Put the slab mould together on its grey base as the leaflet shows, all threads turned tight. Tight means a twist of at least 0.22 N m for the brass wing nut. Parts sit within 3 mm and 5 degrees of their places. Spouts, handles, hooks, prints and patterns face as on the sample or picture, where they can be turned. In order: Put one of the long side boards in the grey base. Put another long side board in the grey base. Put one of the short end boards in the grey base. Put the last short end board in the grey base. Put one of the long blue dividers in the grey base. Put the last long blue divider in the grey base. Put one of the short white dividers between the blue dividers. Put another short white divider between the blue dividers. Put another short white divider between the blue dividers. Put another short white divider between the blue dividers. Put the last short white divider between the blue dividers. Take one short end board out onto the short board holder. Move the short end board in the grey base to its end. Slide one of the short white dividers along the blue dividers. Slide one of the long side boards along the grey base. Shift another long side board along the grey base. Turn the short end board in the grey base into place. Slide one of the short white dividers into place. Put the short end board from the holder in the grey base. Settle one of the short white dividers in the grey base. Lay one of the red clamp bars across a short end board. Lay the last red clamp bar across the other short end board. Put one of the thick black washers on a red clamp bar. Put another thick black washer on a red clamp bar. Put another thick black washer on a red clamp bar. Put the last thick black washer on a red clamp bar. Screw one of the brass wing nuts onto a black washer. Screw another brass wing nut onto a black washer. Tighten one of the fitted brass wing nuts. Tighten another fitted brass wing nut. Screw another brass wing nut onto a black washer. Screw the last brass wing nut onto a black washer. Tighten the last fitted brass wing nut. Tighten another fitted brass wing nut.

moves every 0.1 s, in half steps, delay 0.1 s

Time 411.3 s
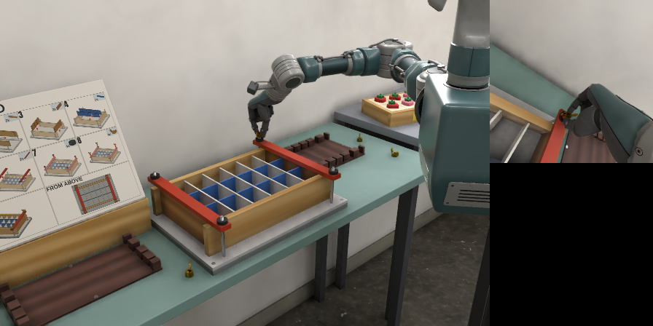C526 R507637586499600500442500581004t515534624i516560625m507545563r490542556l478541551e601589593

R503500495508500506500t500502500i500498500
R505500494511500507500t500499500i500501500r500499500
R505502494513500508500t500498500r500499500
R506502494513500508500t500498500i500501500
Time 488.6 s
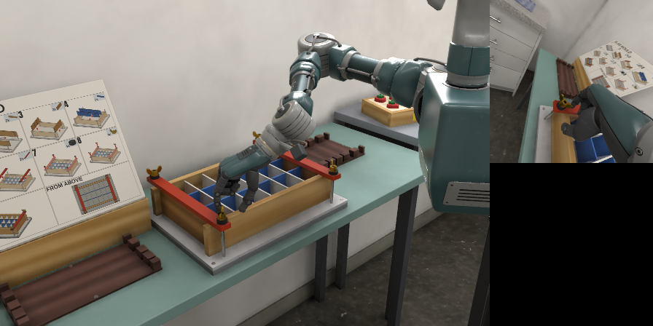C526 R489638482479598495405478476021t515524625i514575626m507544574r490540566l479539560e545579569

R523500474500480500500i500495500e502492499
R510500465500478500500i501494500
R494500462500478500500i501494499
R480502469500478500500i501495499
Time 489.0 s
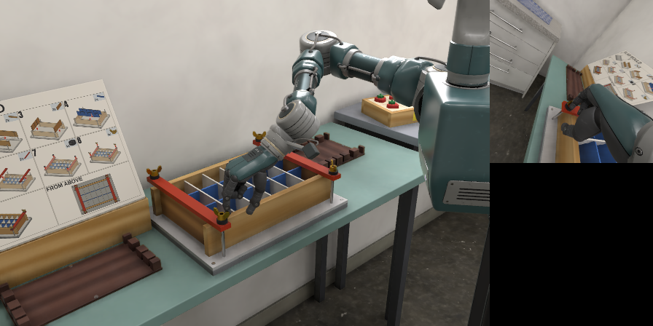C526 R492638478480598492410478462019t515523625i514571626m507544574r490540566l479539560e546578570

R465502482502478499500
R463502501501480497500i500502501
R464500518500480500500i500504501
R472500532498480501500i500505501
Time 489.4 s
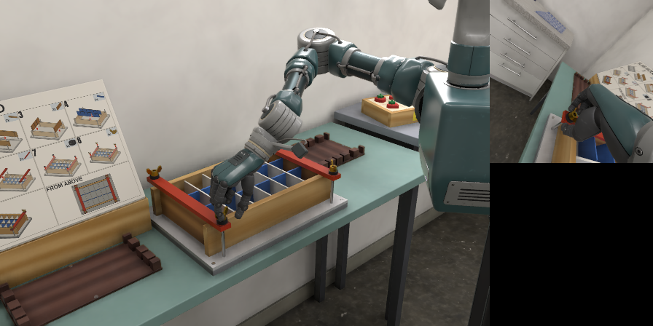C526 R486638475482598489417479447016t515524625i516565625m507544574r490540566l479539560e544576568

R484498541500480500500i499506501
R501498542500480500500
R516498537500480500500i499501500e536466520
R529500524500480500500e530470514
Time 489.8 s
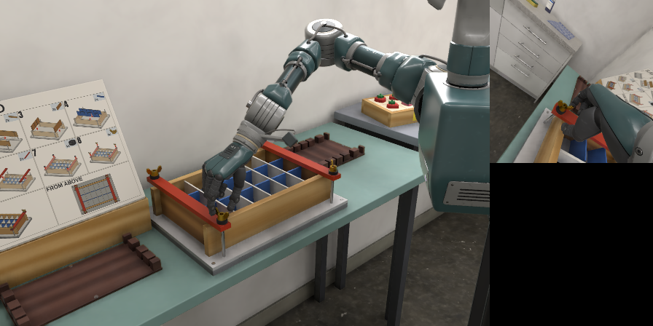C526 R483638483484598486427479435020t515524625i515574626m507544574r490540566l479539560e550572572

R534500508500482500500i500497499e522476510
R534500489500480500500i500495499
R528500476500480500500i501494499
R513500467502480499500i501494499e483496486
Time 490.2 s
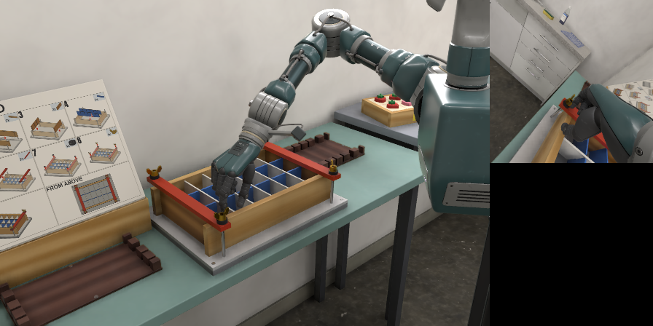C526 R489638484486598484437478425021t515524625i514574625m507544574r490540566l479539560e554566574

R500502460502478499500i501494499e471516482
R484502463500478500500i501498500e470534486
R470502472500478500500e472548490
R461502489500478500500i500504501e477558495
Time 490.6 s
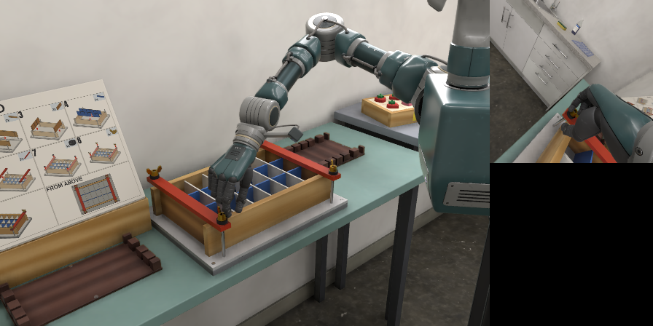C526 R488638478488598482450479416016t515523625i516564624m507544574r490540566l479539560e550568571

R458502507500478500500i499507502
R465502523500480500500i499507501
R478500536500480500500i499505501
R496498539500480500500i499502500
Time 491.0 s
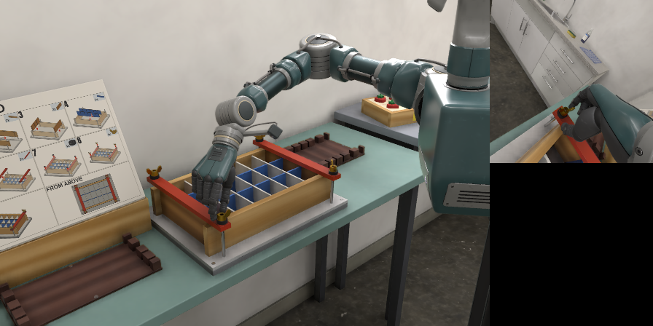C526 R480638480491598481464479409020t515524625i516572626m507544574r490540566l479539560e546580570

R511498536500480500500i499499500
R524500524500480500500i499497500
R530500509500480500500i500494499
R533500492501478497500i501493499
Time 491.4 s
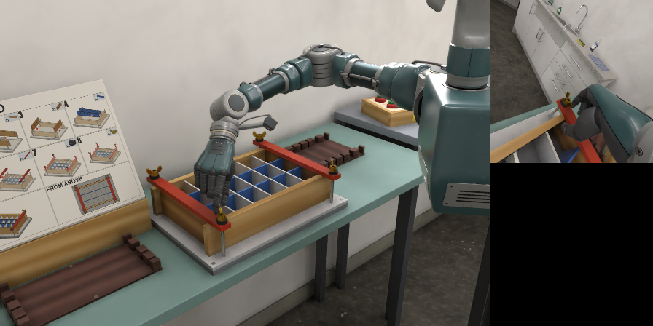C526 R483638487494598479478478405022t515524625i514576626m507544574r490540566l479539560e549586573

R531500478501478497500i502492499e489502491
R518500465500478500500
R503502457500478500500
R484502461502480499500
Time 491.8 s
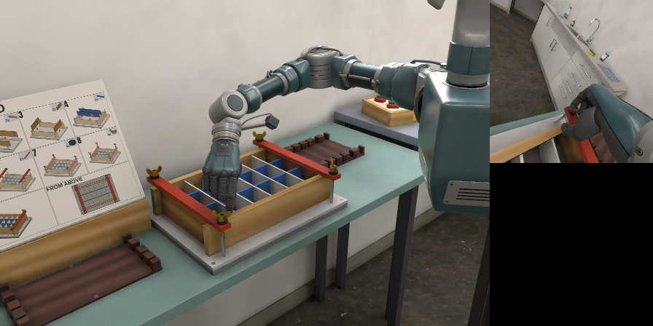C526 R487638483498598479493478403017t515523625i515566625m507544574r490540566l479539560e547587572

R469502470502480499500i500504501
R461502483500480500500i499505501
R455500497500480500500i499506501
R461498515500480500500i498504500
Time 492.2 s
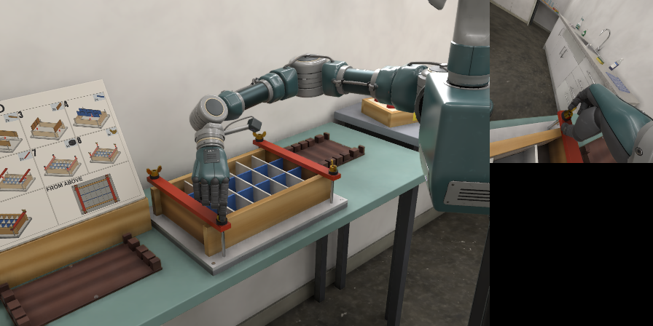C526 R481639478502598479509479403018t515524625i516569625m507544574r490540566l479539560e539590563

R473500527500480500500i499502500e482500476
R490500535501480502500e487500485
R505498534501480502500i500497499e494502494
R520498523500480500500i500494499
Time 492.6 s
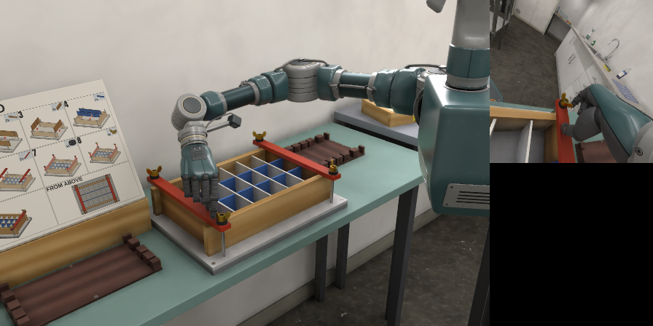C526 R477639484504598479524479405022t515524625i514576626m507544574r490540566l479539560e534592558

R530500514502482499500i500493499
R525500505502488499500i501493499
R512500498i501493499
Ri501496500
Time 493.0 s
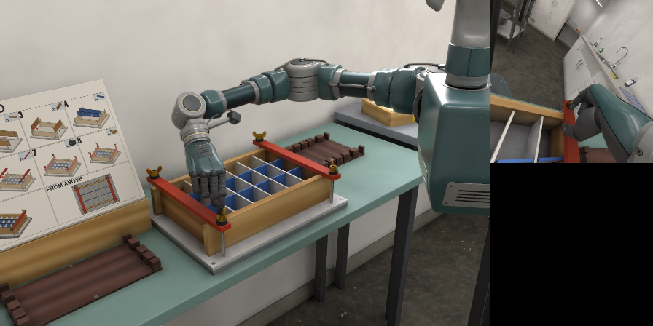C526 R480638487506598480534479408018t515523625i514569625m507544574r490540566l479539560e535592559

R506500494500498500500
hold
Ri501501500
Rt500503500i500499501
R499498498t500506499i501496500
R496492499t501514497i502489498m500500498r500500497l500500498
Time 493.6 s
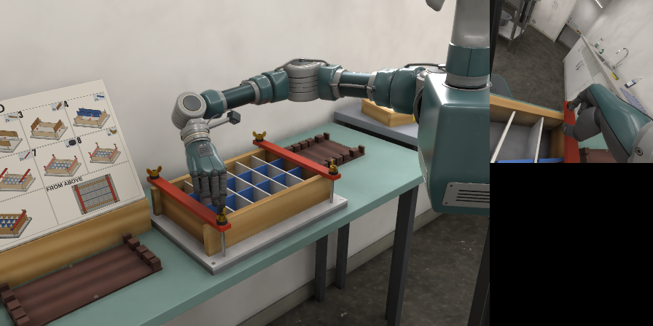C526 R481638487507598480534479408017t515524625i515567625m507544574r490540566l479539560e535592558

R492482500t500501500i500501500m500500501r499500500l499500500
R493472498t500496501i499505501r500500501l500500501
R495466491503502501500l500500501
R500462485505502503500t500497500
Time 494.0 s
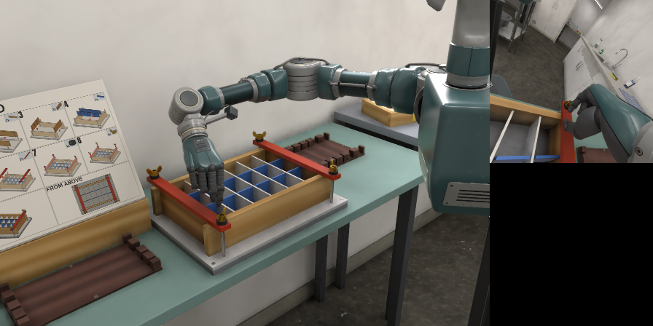C526 R479635487507598480535479409010t515529624i516564625m507544574r490540566l478539559e534590557

R508470472511504503500
R515484462516504505500e495466491
R518500457519504507500
R518510457519504507500
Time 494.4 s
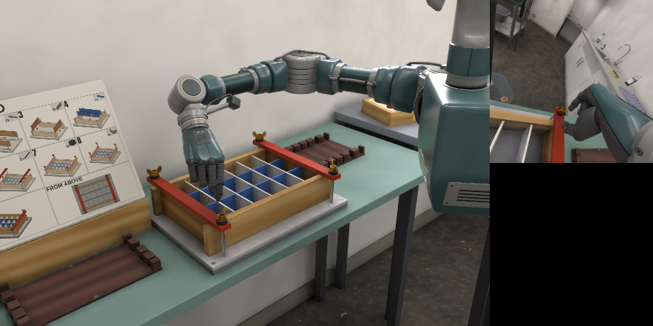C526 R480629483504599487533487406014t515526624i515567626m507544575r490540566l478539560e533585556

R513514467516504505500
R508512479512502505500
hold
hold
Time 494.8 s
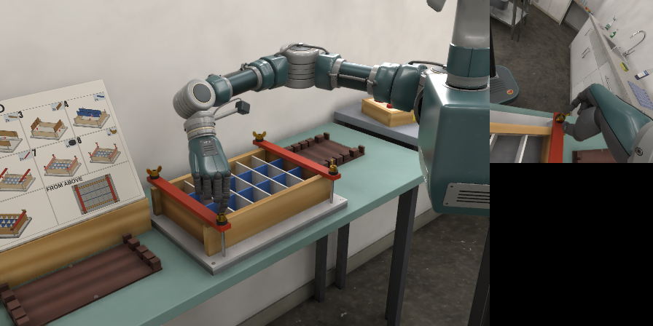C526 R482632476500600499531499405014t515526624i515567626m507544575r490540566l478539560e531581553

hold
R503504497
R503508495
R503512495
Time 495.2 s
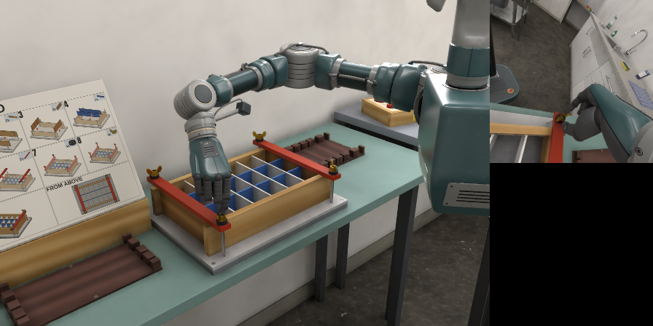C526 R482632476499600499531500405014t515526624i515567626m507544575r490540566l478539560e531581553

R505516494
R505518494501498502500
R503516495
R503512495
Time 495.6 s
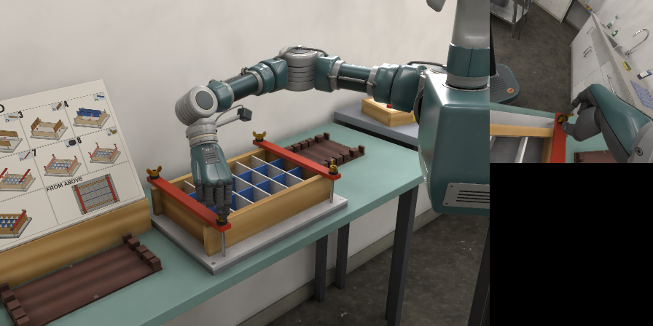C526 R483635475499600500531500405014t515526624i515567626m507544575r490540566l478539560e531583553

R503510495
hold
hold
hold
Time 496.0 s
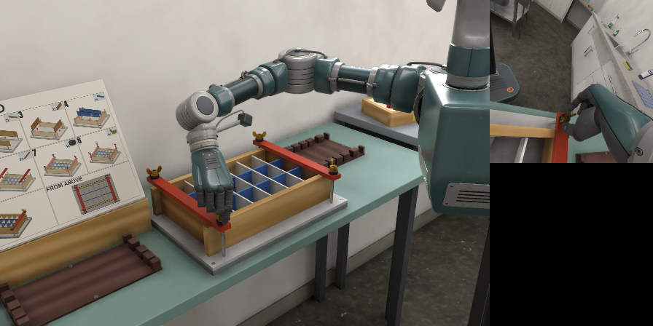C526 R483638475499600500532500405014t515526624i515567626m507544575r490540566l478539560e531584552

R502498499500512500500t500503500i500496499m500500499e504492507
R502498499500528500500t500508499i501491498m500500498r500500498l500500499
R504498499500544500500t501514497i502486496m500500497r500500497l501500497
R503500497500554500500t500500501i500502500m500500501r499500500l501500500e521476527
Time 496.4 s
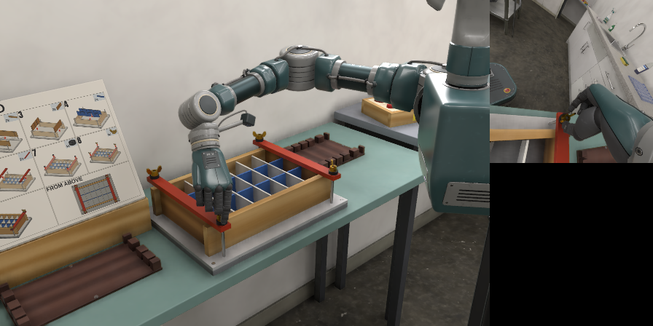C526 R483638475499600500522500402010t515528624i515563625m507544574r490540566l478539559e532582555

R503500495500558500500t501498501i499507502r500500502
R503498495500560500500i498509502r500500502l500500502
R503500497500560500500t505499500i499507502
R504500499500560500500i499505501e518440505
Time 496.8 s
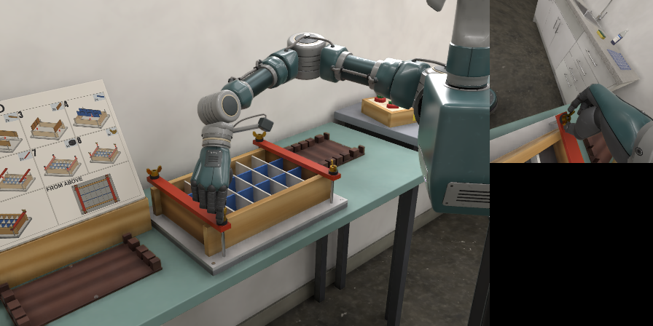C526 R483637475499600500480500402011t511528625i516564625m507544575r490540566l479539559e537576560

R504500499500560500500t507500500
R507500496500560500500t508500500i499500500
R509500495500560500500t509500500i500498499e505442477
R509498495500560500500i500497499e499474484
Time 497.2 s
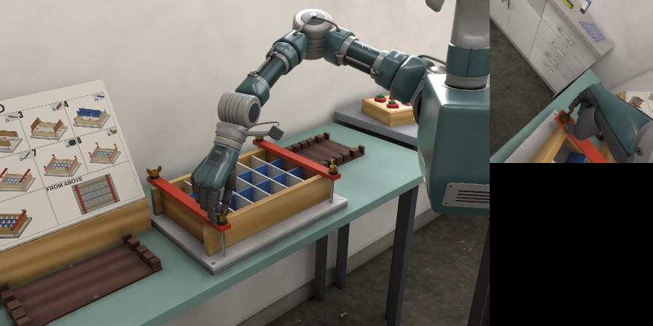C526 R482638475499600500440499420014t511528624i515570626m507544575r490540566l479539560e540561559

R508498493500560500500t511499500i500496499e491492486
R508498491501558502500t509499501
R508498491501546502500t506505499i501489497m500500498r500500499l500500499
R508498491500530500500t506512497i503483495m500500497r500500497l500500497
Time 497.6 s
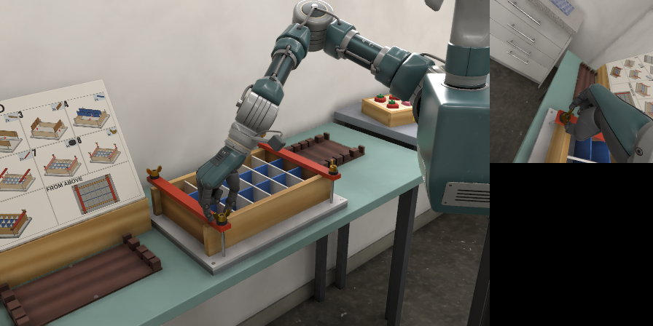C526 R482638476499600500412499453013t510530623i514570626m507544575r490540566l479539560e540557556

R508498491500522500500t507516496i503479494m500500497l501500497
R508496491500522500500t508517495i503478493m500500497r500500497
R508496491502522499500t508515495i504476492m500500497r500500497l501501497
R508496491502520499500t509511497i504479494m500500497
